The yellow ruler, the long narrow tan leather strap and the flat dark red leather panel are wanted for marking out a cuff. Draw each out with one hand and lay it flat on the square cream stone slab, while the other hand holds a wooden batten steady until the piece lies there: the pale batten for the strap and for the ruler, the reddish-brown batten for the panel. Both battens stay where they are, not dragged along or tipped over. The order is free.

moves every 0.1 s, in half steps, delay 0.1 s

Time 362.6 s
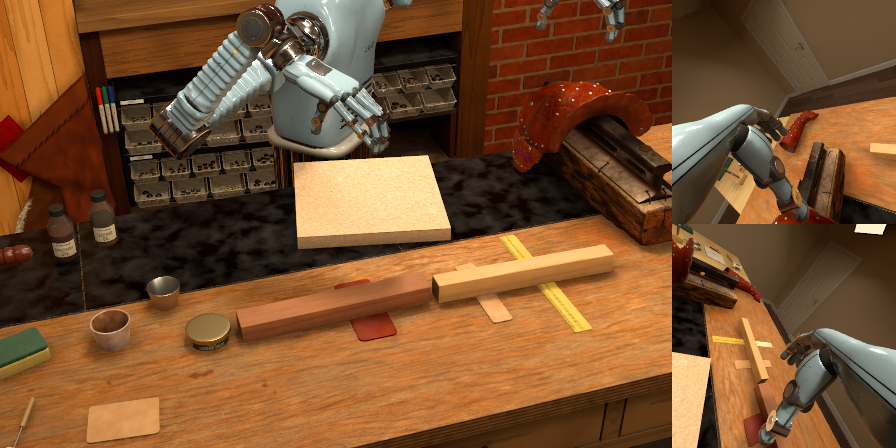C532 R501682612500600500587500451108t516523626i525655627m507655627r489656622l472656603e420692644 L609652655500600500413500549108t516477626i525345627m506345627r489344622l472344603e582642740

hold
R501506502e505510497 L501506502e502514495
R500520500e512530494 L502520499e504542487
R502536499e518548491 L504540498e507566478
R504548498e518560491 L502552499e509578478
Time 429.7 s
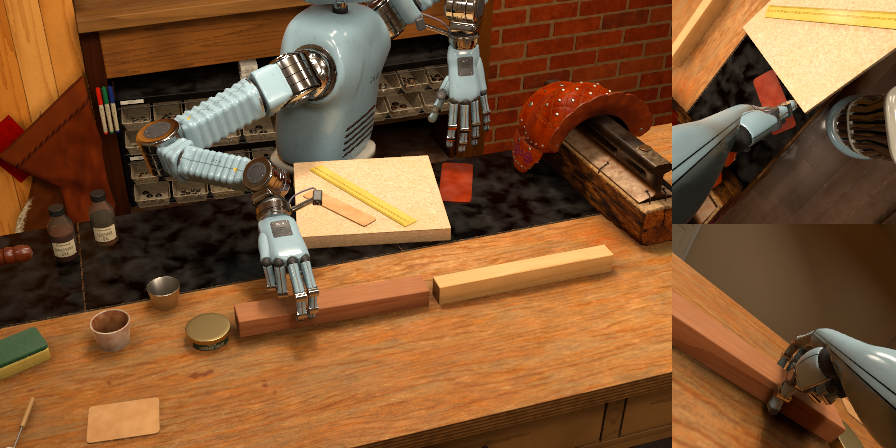C532 R478741566504598480522479405051t516556628i526623628m507623627r490565557l478562551e408710660 L560719717494567574492426567047t576382584i533325619m506313626r478328623l451349603e591646776

Lt448586545i493518508m501529502r512607469l527581491
Lt442573524i495513505m501519500r509580444l525578458
L500500500t462542504r504535452l521543453
Lt484521496m500505499r501507479l508511470
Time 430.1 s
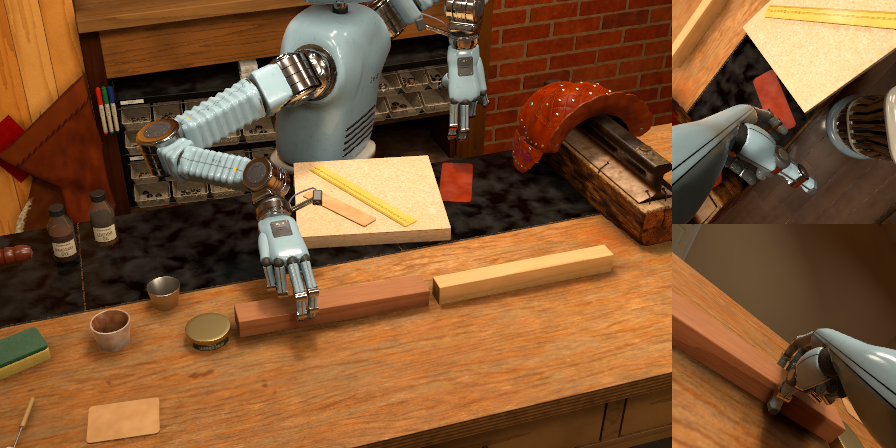C532 R478741566504598480522479405051t516556628i526623628m507623627r490565557l478562551e408710660 L560719717494567574492426567108t522471629i526344627m507341628r490435581l480438575e591646776

Lt494508497r500501496l500502492
Lr500501497l501501497
Lt498500500r500501497l501500497
L500500500t499499500r500500495l500500496
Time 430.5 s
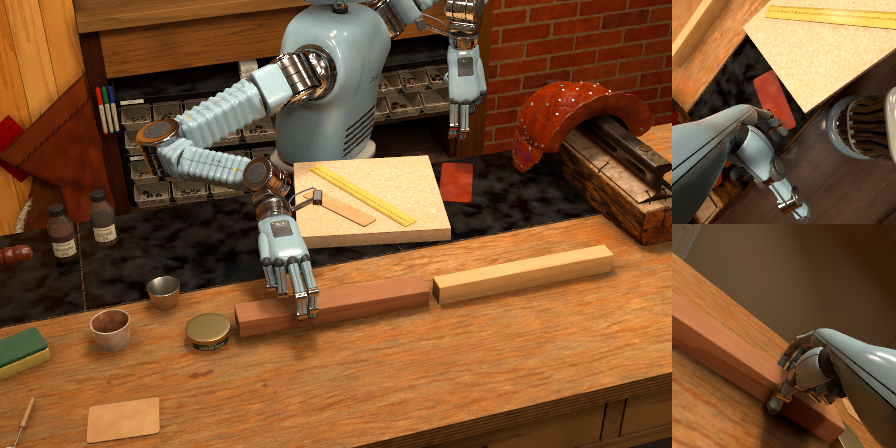C532 R478741566504598480522479405051t516556628i526623628m507623627r490565557l478562551e408710660 L560719716494567574492426567108t517478626i525345628m507345627r491437576l480440566e591646776

L502502486491504500500t500497501i500502501m500502501r500500495l500500497
L501502468481510498500t500498500i500502500m500502500r500500498l500499499
L503504458474512498500t500499500r500500499
L504506451470512499500
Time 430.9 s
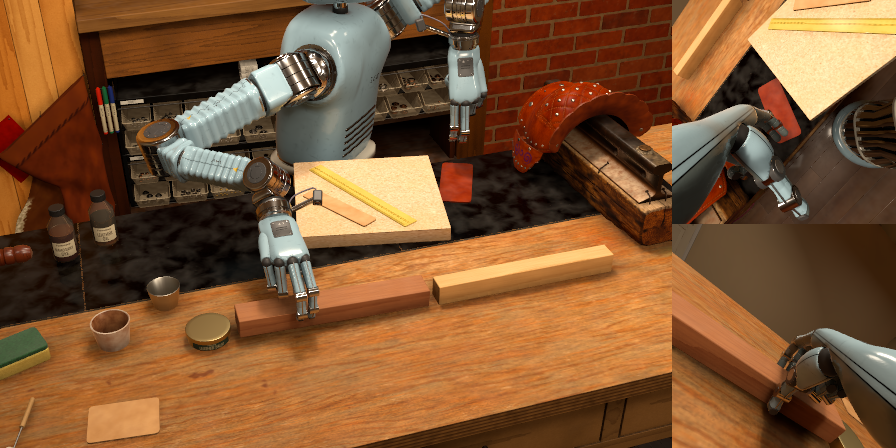C532 R478741566504598480522479405051t516556628i526623628m507623627r490565557l478562551e408710660 L561720710499576566495434575108t517475627i525347628m507347628r491437572l479439563e592648776

L504506451469514500500
L504506451469514500500
L503508453470514502500
L504510455471514504500e514522513
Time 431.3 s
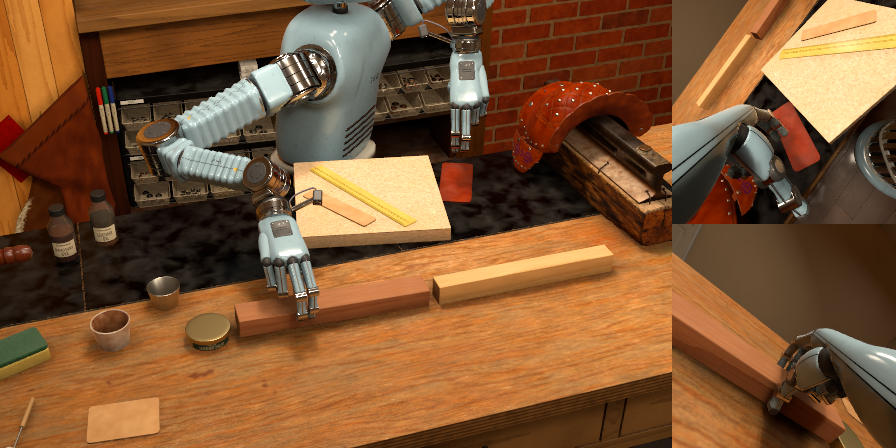C532 R478741566504598480522479405051t516556628i526623628m507623627r490565557l478562551e408710660 L562722698504588547504453588108t517475627i525347628m507347627r491437572l479439563e595652777

L506510459469514505500
L503512462469514505500
L502514465469514505500
L501516468468514508500
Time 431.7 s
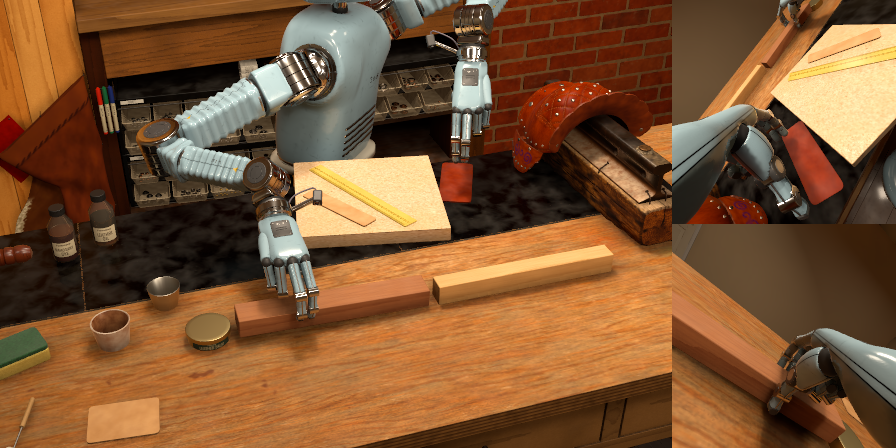C532 R478741566504598480522479405051t516556628i526623628m507623627r490565557l478562551e408710660 L563725688505596526516474595108t517475627i525347628m507347627r491437572l479439563e598659780

L503524471468514508500
L502534474471514508500
L502544481479510506500
L501548488486506503500
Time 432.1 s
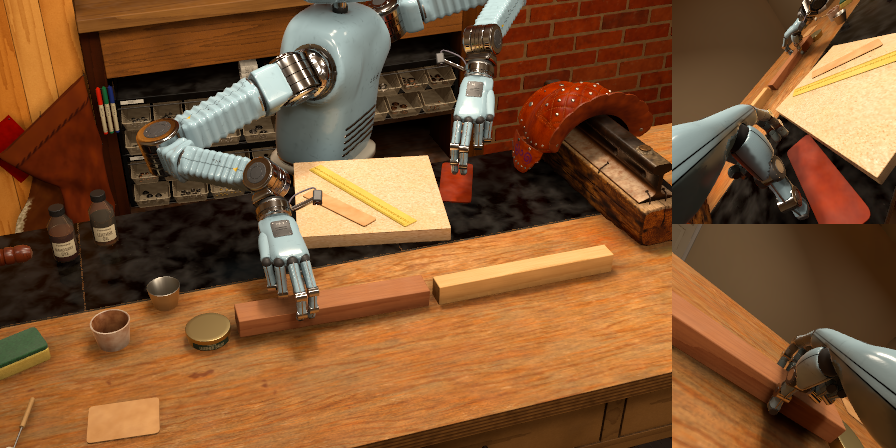C532 R478741566504598480522479405051t516556628i526623628m507623627r490565557l478562551e408710660 L563732681502600506526494596108t517475627i525347628m507347627r491437572l479439563e602670783

L500530496492502502500
L500510500
hold
hold
L500508504
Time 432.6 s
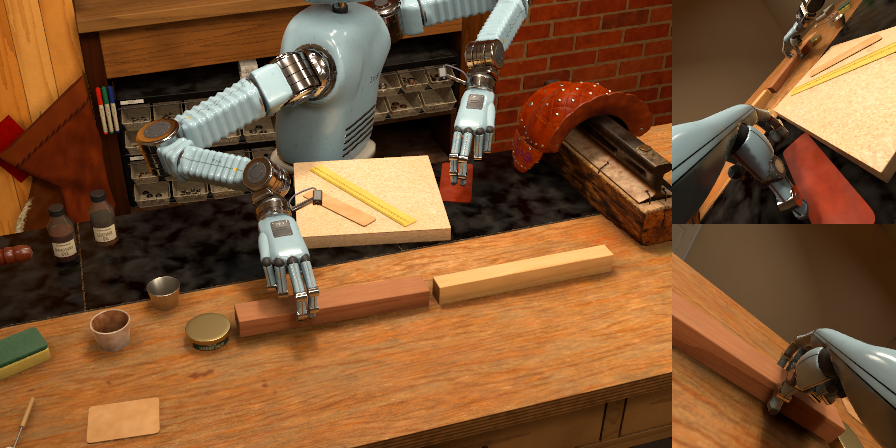C532 R478741566504598480522479405051t516556628i526623628m507623627r490565557l478562551e408710660 L563736680501600502527498596108t517475627i525347628m507347627r491437572l479439563e603674783

L499518507
L501524506e502510499
L500526504e502508499
L501528502e503518496
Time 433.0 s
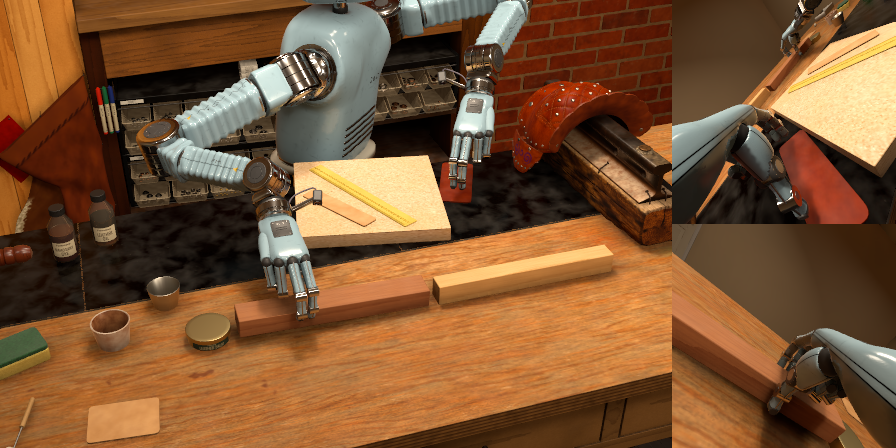C532 R478741566504598480522479405051t516556628i526623628m507623627r490565557l478562551e408711660 L563741681501600502527498596108t517475627i525347628m507347627r491437572l479439563e603676783

L500526500e504518498
L499526503
L498518501
L499514503
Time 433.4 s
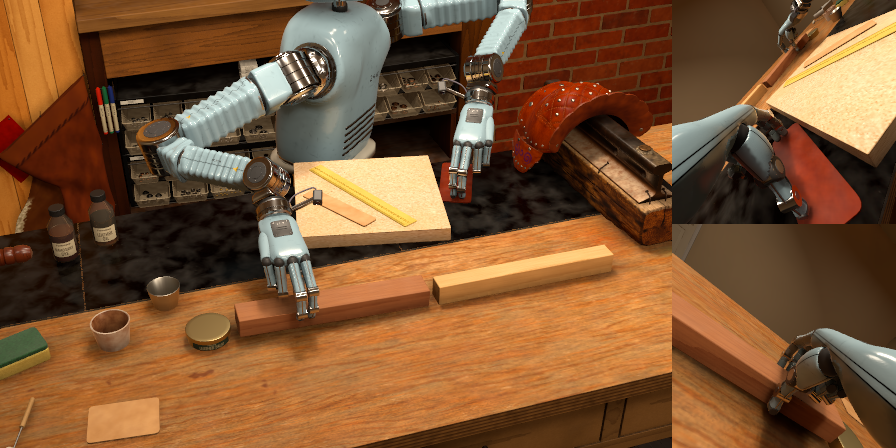C532 R478741566504598480522479405051t516556628i526623628m507623627r490565557l478562551e408710660 L563745681501600501527499596108t517475627i525347628m507347627r491437572l479439563e604680783

hold
hold
hold
L506512504504492500500
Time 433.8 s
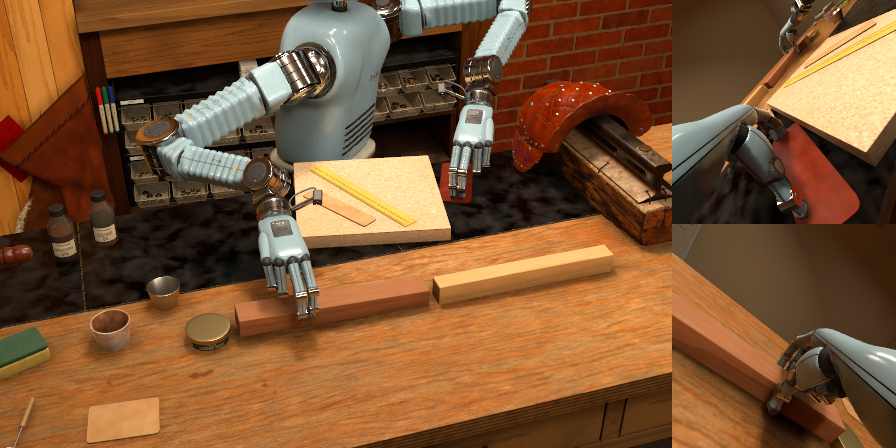C532 R478741566504598480522479405051t516556628i526623628m507623627r490565557l478562551e408710660 L563745681501600500527500596108t517475627i525347627m507347626r491437572l479439563e604681783

L514512506506480499500
L521512510506472499500m499500502
L523512510504466500500t500500499i500501500
L523512510504464500500i500502500
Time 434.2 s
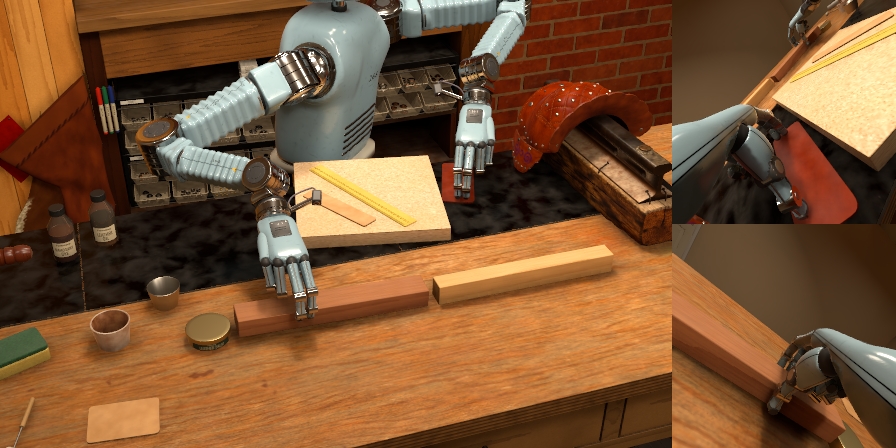C532 R477741566504598480522479405051t516556628i526623628m507623627r490565557l478562551e408710660 L565745682500600500513500599108t516475627i526346627m508344626r491437572l479439563e604685786

R500498500 L521512510506464499500m498503502
L518512509506464499500m498505502
L516512510505464502500m498506503
R503498501 L514512509505464502500i500500501m498507503e503514476
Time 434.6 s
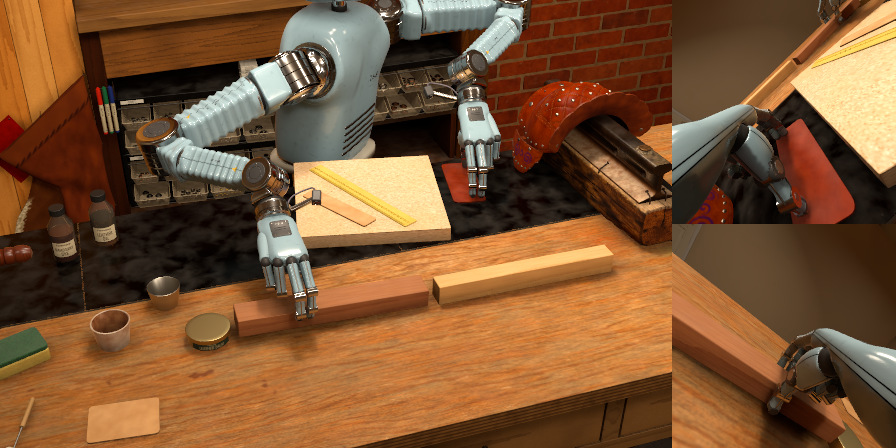C532 R477741566504598480523479405051t516556628i526623628m507623627r490565557l478562551e408710660 L569745683500600500487500599108t516473626i526347627m508343626r491437572l479439563e604690785

L511512508504464500500t500503500m498507503e503512467
L509512509504468500500m498507503
L506512508505476502500t500504500m498507503
L504512507505486502500
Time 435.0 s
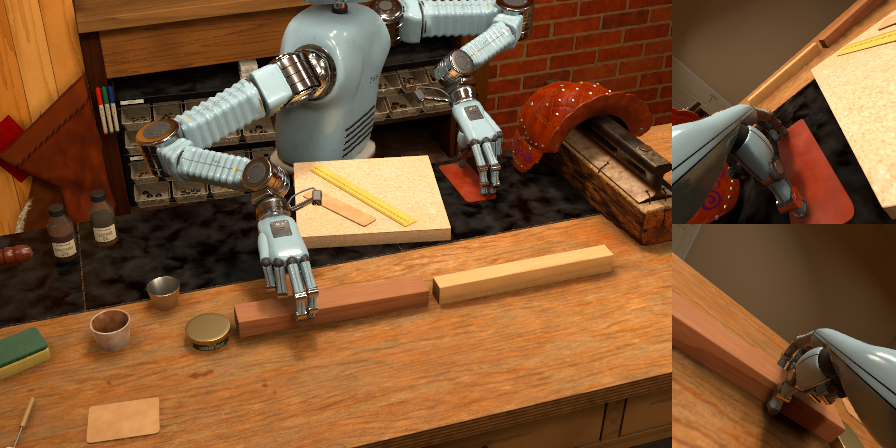C532 R477741566504598480522479405051t516556628i526623628m507623627r490565557l478562551e408710660 L571745684500600499465501594108t516476626i526347628m507345627r491437572l479439563e605693780

Lm498507503
Lm499503502
Lt500497501i500501500m500502501r500500498l501500499
L501510506509498504500t500495501i500503501m501503501r500501496l501500496
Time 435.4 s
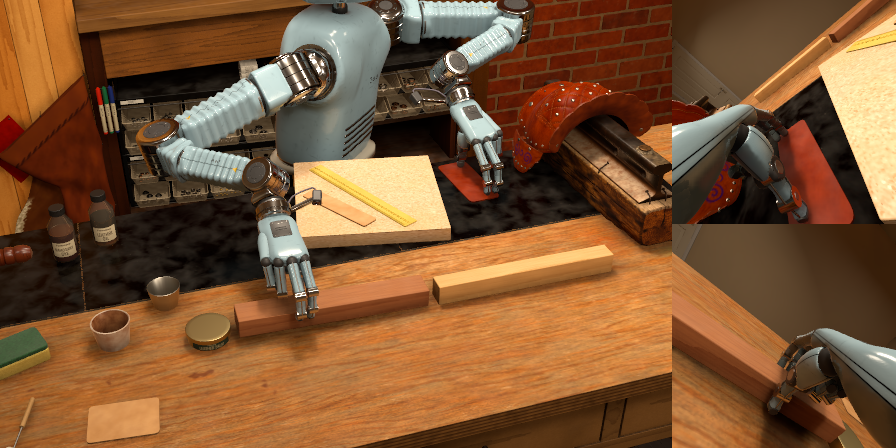C532 R477741566504598480523479405051t516556628i526623628m507623627r490565557l478562551e408710660 L571745684501600499462501592108t516478626i526347628m506346627r491437572l479439563e604693779

L499506512514498506500t500494501m501504501
L500502518522498509500r500500496l501500496
L499498528529498512500r499500496l501500497
L496496536534500514500t500503499i500499500m499501501r499500503l500500502
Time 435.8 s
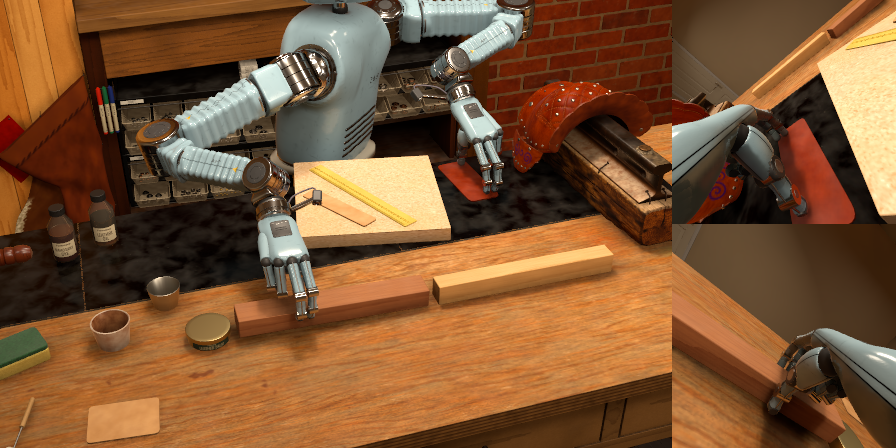C532 R477741566504598480522479405051t516556628i526623628m507623627r490565557l478562551e408710660 L571744687497600508461492592108t516472627i526347628m507346627r491438568l480439559e604687778

L493494539535500516500r499499504l500500502
L493498535529498512500i499500500
L496504522517500507500i500502500l501500502
L499508512511500503500m499503502r500499501
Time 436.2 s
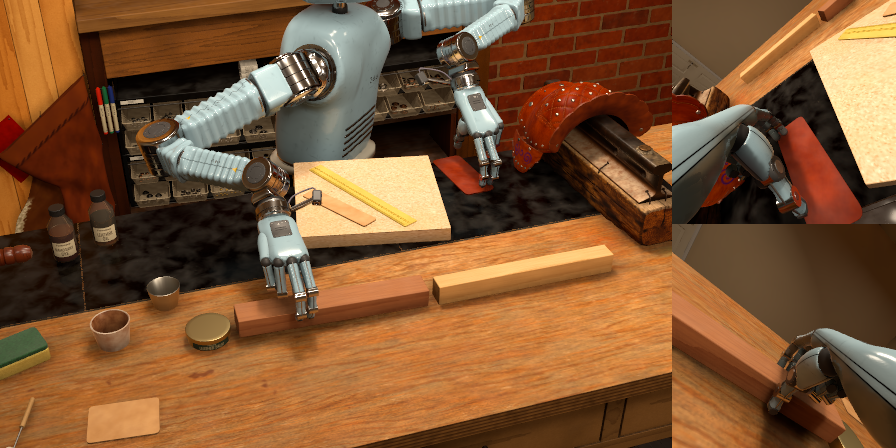C532 R477741566504598480522479405051t516556628i526623628m507623627r490565557l478562551e408710660 L569741693490596525462473589108t516474627i525345627m507344626r490438571l479439560e604680779

L499510507i500503501m500504502
Ll501500501
L501500502500500500500
L501500502m500504502
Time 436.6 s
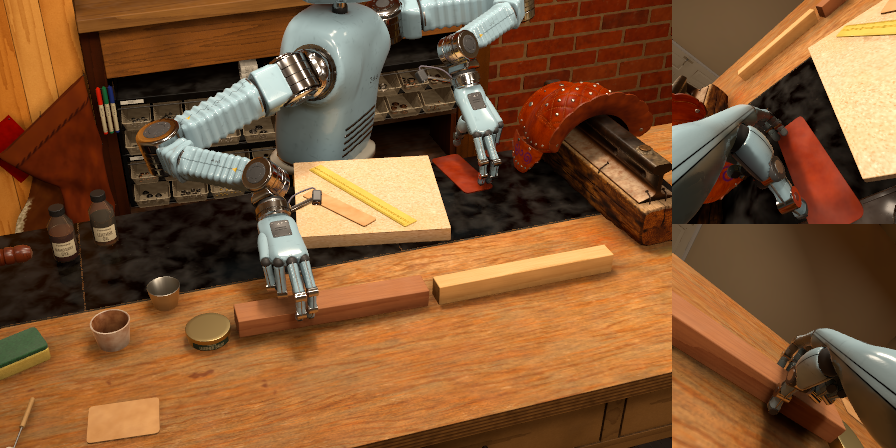C532 R477741566504598480522479405051t516556628i526623628m507623627r490565557l478562551e408710660 L569741693490596526462472588108t516475626i526347627m507346627r491437572l479439562e604680779

Lm500502501
Li500499500m500499500
hold
L498502501
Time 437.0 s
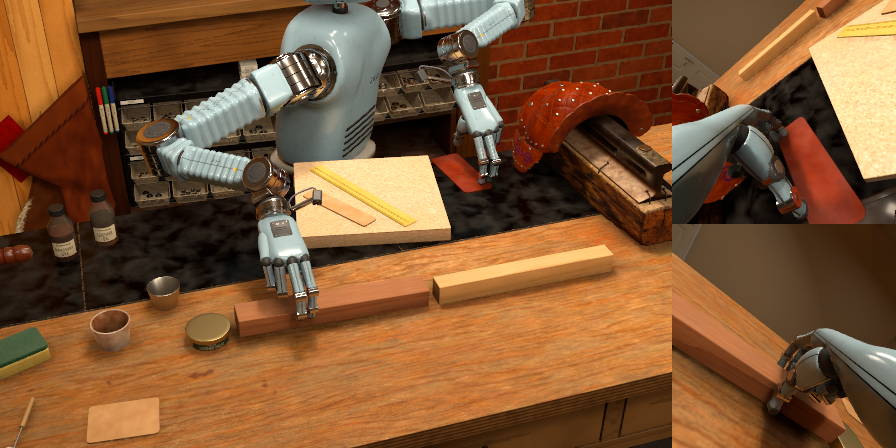C532 R477741566504598480522479405051t516556628i526623628m507623627r490565557l478562551e408710660 L569741694490596526462473588108t516475626i526347628m507348628r491437572l479439562e604680778

L498506501505502497500m500498500
L496508505509502495500
L494508514511502499500m501498499
L492506529513502503500
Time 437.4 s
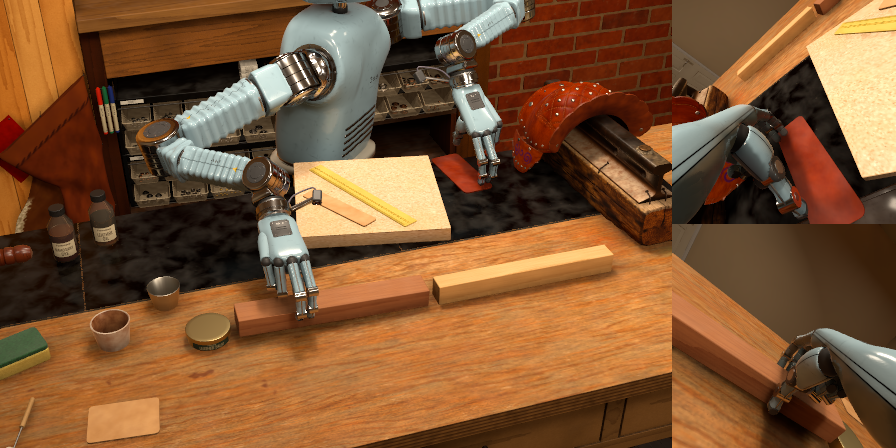C532 R477741566504598480522479405051t516556628i526623628m507623627r490565557l478562551e408710660 L569741694493596529463471588108t516475626i525344626m506346627r491437572l479439562e604679776

L491506539514500506500
L492504542516500505500i500505502
L492504538516500505500
L493506530514500506500i500507503m500501500
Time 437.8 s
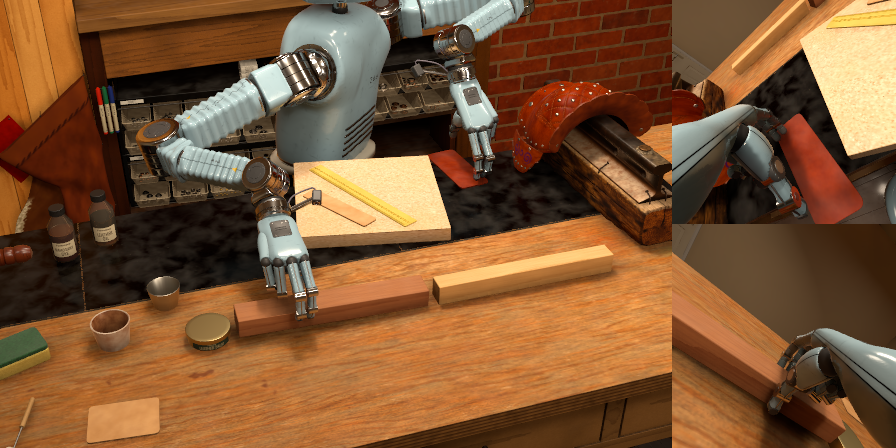C532 R477741566504598480522479405051t516556628i526623628m507623627r490565557l478562551e408710660 L567740701490593535464464586108t516475626i526343625m507346627r491437572l479439562e603677780

L497506520i500507503
Li500507504
L499508507507500501500i500507503
Li500506503
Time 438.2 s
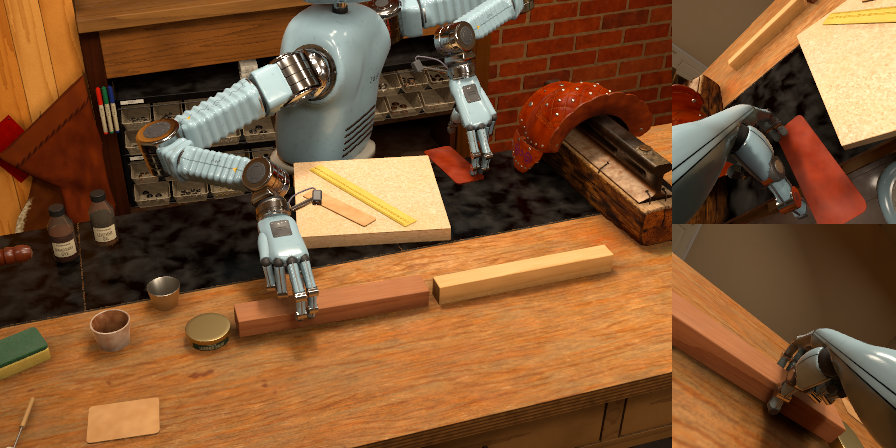C532 R477741566504598480522479405051t516556628i526623628m507623627r490565557l478562551e408710660 L567739703489592537464462585108t516475626i526348628m507347627r491437572l479439562e603676781

Li500504502
hold
Li500500501
hold
L500506504i500498500
L500490504
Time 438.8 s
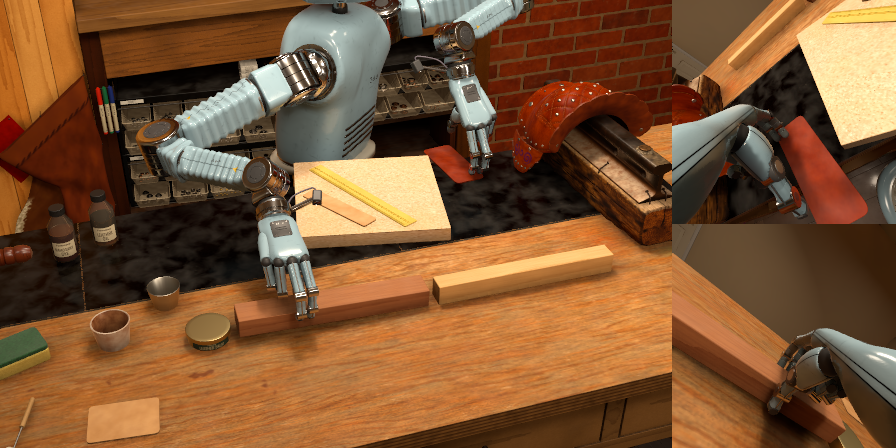C532 R477741566504598480522479405051t516556628i526623628m507623627r490565557l478562551e408710660 L567739703489592537464462585108t516475626i526351629m507347627r491437572l479439562e603676781

L498474505505502502500t500495500i500503499m500506501
L496472502503514501500i500508499
L492482502503528501500i500502499
L491492505501534502500t500498502i500503499m500505500
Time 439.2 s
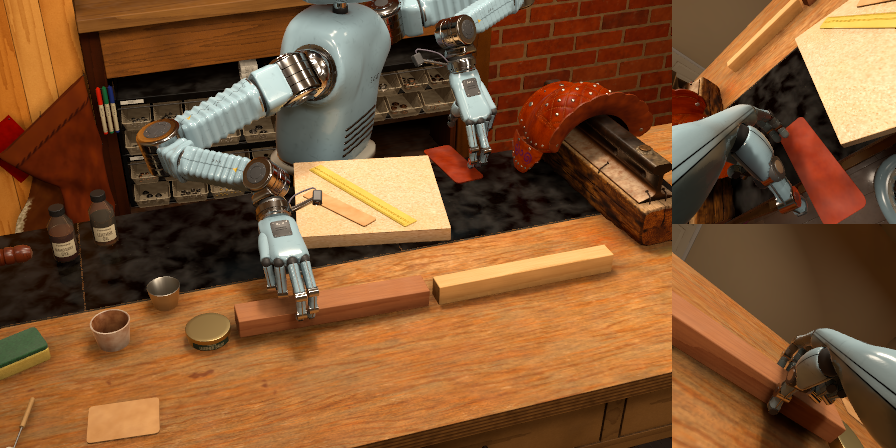C532 R477741566504598480522479405051t516556628i526623628m507623627r490565557l478562551e408710660 L566735704491591540471459587101t516471626i526355628m507352628r491437572l479439562e602674782

L491494505498536501500t500496501
L489494505498536501500t500495501i500501500m499500500
L489496505498536501500t500493501i500503501m500502500r500500497l501500499
Rt499505499m500495500 L489498505496536502500t500498500i500501500m500501500r500500499l501500501
